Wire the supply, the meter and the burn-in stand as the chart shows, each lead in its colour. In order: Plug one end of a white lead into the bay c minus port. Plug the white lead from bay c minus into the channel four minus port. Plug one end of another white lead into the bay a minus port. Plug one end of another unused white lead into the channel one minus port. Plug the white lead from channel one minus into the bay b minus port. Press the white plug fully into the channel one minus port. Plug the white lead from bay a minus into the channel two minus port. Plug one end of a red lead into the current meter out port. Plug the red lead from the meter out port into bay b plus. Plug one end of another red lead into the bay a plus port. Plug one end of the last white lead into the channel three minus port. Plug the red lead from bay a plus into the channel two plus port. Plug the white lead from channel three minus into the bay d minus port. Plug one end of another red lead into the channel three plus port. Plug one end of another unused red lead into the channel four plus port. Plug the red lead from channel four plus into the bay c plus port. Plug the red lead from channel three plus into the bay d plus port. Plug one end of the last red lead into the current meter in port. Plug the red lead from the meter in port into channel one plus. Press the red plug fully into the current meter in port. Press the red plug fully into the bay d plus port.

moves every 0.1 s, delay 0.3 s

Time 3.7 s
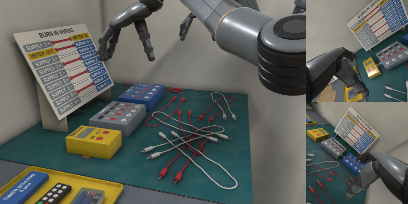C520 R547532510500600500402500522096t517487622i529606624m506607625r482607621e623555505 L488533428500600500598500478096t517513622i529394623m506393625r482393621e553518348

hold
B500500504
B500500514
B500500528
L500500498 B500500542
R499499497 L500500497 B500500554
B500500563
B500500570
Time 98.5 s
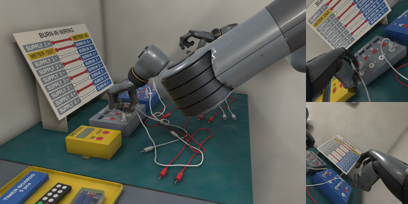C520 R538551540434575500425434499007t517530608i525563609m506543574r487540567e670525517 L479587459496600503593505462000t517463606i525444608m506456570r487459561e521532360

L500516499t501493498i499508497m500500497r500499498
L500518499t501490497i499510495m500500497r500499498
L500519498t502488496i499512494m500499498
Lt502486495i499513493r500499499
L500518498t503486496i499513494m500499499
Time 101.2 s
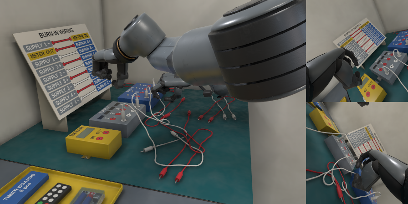C520 R512586483460583539409461489007t517530608i525563609m506543574r487540567e626553520 L476551432481594530567534434007t517470608i525437609m506456575r487460566e535506317

R513504464515494495500 L520489490502511504500
R512505472512495496500 L513494494501507502500
R509507482509496497500 L507498497500504501500
R506506490506498498500 L503499499
R503504496
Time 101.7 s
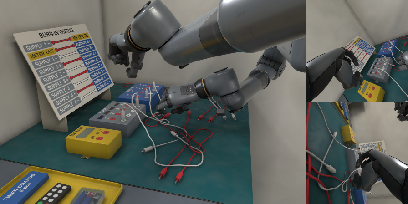C520 R518588461463573557408476470007t517530608i525563609m506543574r487540567e617560508 L488542425480590539545544422007t517470608i525437609m506456575r487460566e545492308

R501502498
hold
hold
hold
R500508499501501498500
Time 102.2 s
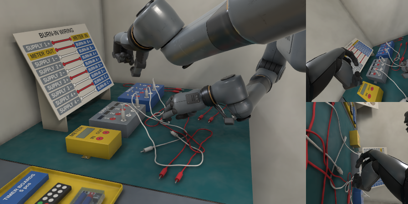C520 R521590457463570561408480466007t517530608i525563609m506543574r487540567e617561506 L489541425481590539543544421007t517470608i525437609m506456575r487460566e546491308

R500517498503502495500e493503494
R499524496503502494500
R498528495503503494500
R500524497502502495500
R500517499501501498500
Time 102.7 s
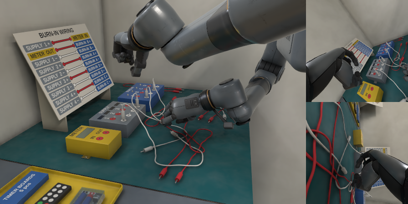C520 R520596456468569564406486468007t517530608i525563609m506543574r487540567e614562504 L489541425481590539543544421007t517470608i525437609m506456575r487460566e546491308

R500511500
R501507500
Ri500501501
hold
Ri500501502
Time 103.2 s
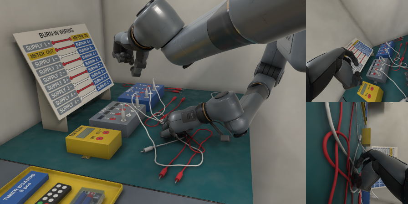C520 R520604455471569567405490470007t517530608i525562608m506543574r487540567e613563500 L489541425481590539543544421007t517470608i525437609m506456575r487460566e546491308

Rt500500499
Ri500499502
Ri500497501
Ri500496501
Rt500500501i500496501
Ri500496501
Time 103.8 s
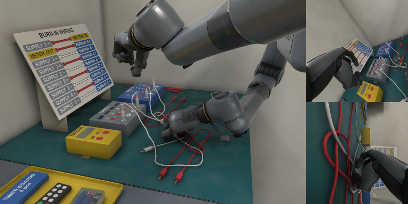C520 R520604455471569566405490470006t517530607i525562608m506543574r487540567e613563500 L489541425481590539543544421007t517470608i525437609m506456575r487460566e546491308

Ri499496500
Ri499495500
hold
Ri499495500
hold
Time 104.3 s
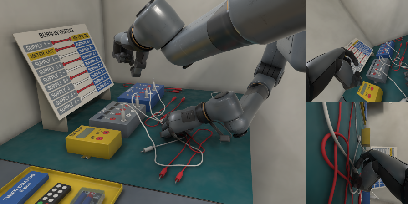C520 R520603455471569566405489470005t517530608i525559609m506543574r487540567e613563500 L489541425481590540543544421007t517470608i525437609m506456575r487460566e546491308

Ri499496500
Ri499496500
hold
Ri499496501
hold
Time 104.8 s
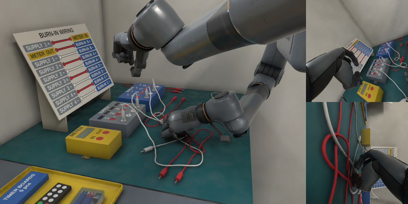C520 R520603454471569566405490470003t517530608i525556608m506543574r487540567e613563500 L489541424481590540543544421007t517470608i525437609m506456575r487460566e546491308

Ri499495500
Rt501505499i500498499
Rt501512496i499493496m500500498r500500498
Rt502517492i499488492m500500497r500500497
Rt503517492i499486492m500500497r500500497
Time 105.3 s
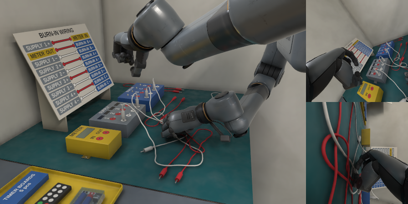C520 R520603454471569566405490470002t517529608i525554609m506543574r487540567e613563500 L489541424481590540543544421007t517470608i525437609m506456575r487460566e546491308

Rm500500497r500500497
Rt504516492i499486491m500500497r500500497
Ri499485491m500500497r500500497
Rm500500497r500500497
R502506502
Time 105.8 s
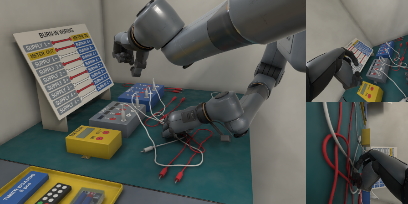C520 R520603454471569566405490470000t516533608i525555609m506544570r487540563e613563500 L489541425481590540543544421007t517470608i525437609m506456575r487460566e546491308

R502504502m500500497r500501497
R502500502
R502494502
R501489502t504516492m500501498r500501499
R500491501t503512494i499489492
